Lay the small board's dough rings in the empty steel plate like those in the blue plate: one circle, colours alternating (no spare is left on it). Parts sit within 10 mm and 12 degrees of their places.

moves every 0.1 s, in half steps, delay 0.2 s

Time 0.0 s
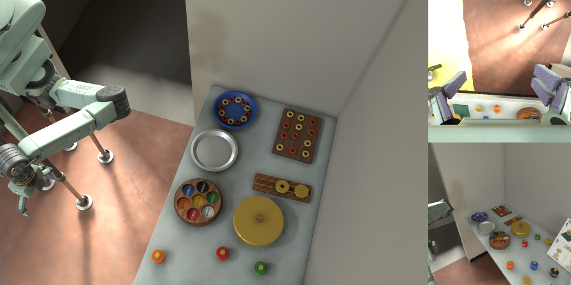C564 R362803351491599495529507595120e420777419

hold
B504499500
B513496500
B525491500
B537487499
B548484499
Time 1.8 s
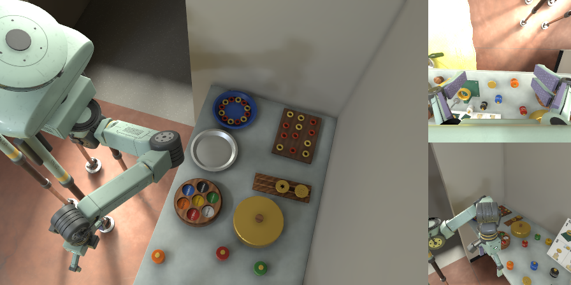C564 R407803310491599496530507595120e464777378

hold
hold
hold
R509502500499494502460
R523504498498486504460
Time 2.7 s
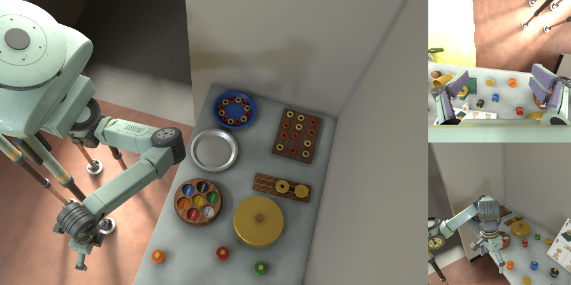C564 R411804310490599493520509597110e467778382

R569512506493462510460
R572512509493462510460
R572512512494462508460
R574512513494464508468
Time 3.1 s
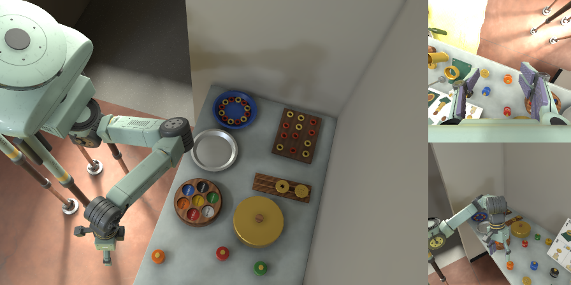C564 R425806311486598485494514599074e472782394

R575512515492464507500
R577512521491462509500
R577512525494462508500
R579514526493462510500
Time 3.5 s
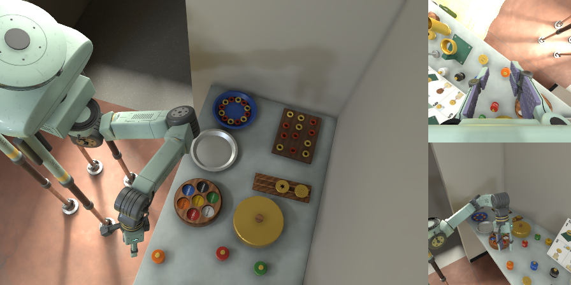C564 R440809314485596476466518592038e476786407

R576514527492464507500
R580514533492462507500
R576512536493462510500
R577514539491462509500
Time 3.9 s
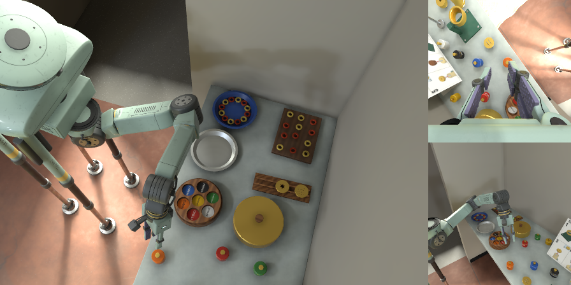C564 R457812319487593466441520578033e478792422

R580514542492462507500
R578514546491464509500
R577514548491464509500
R574516548491462509500
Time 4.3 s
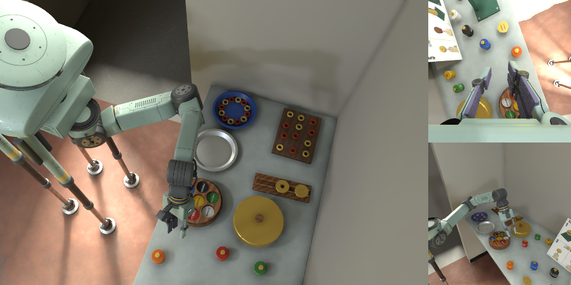C564 R474814328492590457420520557033e477797436

R572516552492462507500
R573516555492464507500
R573516559492464507500
R571516560490462506500
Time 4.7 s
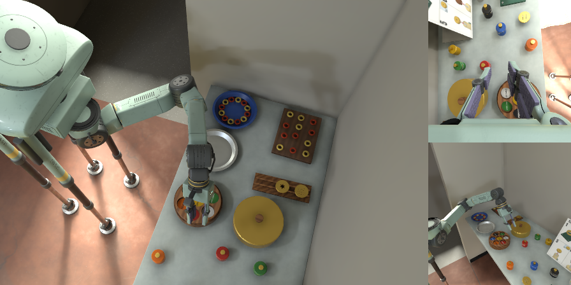C564 R490818338499587450407517531033e474803449

R569518564490462506500
R567518567489464508500
R566518569489464508500
R567520572490462506500
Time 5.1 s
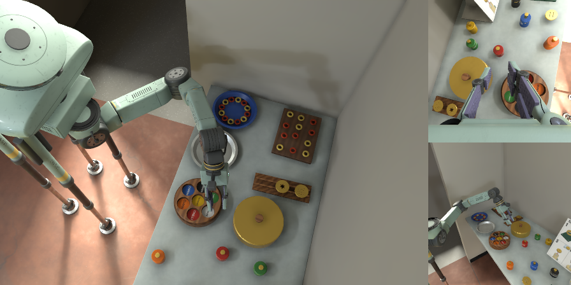C564 R505821351509583445401513503033e469809461

R564522573492462507500
R563522574490464506500e470530537
R560522577490464506500e472530533
R557522578489462508500
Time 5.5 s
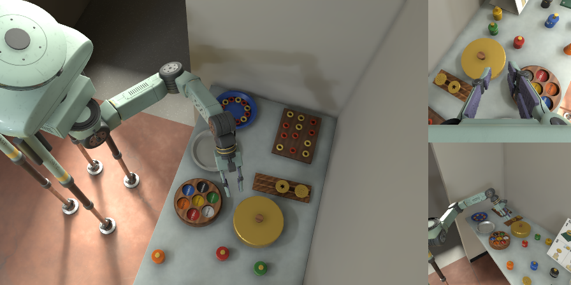C564 R519826366519579442403506476033e462814471

R555526582489462508500
R556526584490462506500
R553528585490462506500
R551528586490462506500
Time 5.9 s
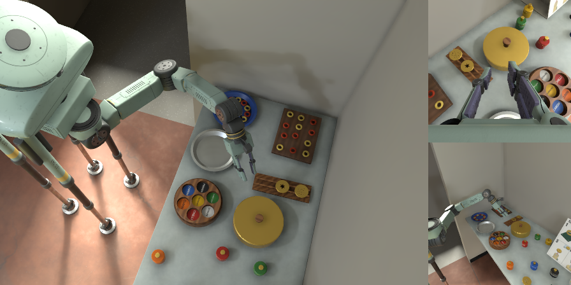C564 R532831383531576443413497450033e456820478

R550530588490462506500
R548530587490464506500
R546534590490462506500
R542536590491462504500
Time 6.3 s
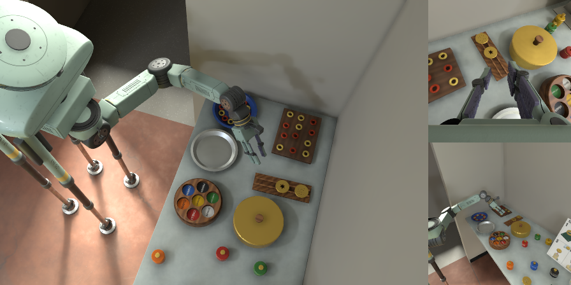C564 R543837402542574447431489429033e449825484

R536532583491466504500
R530528573492472503500
R523520552495478502500
R514514534496484503500
